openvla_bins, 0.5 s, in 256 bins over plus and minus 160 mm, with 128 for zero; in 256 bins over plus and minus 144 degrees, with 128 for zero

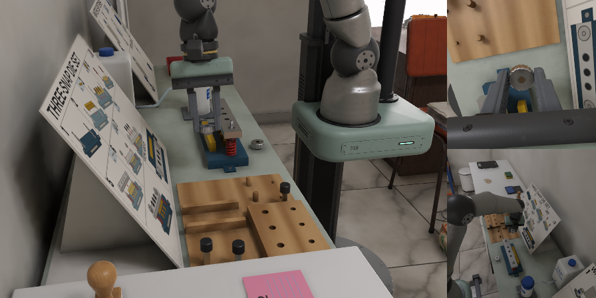R -32 -46 875, 8 96 25, -100 9 -3, 28. Camera 421, -1 -90 -43

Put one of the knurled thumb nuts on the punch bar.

159 97 156 135 115 126 43
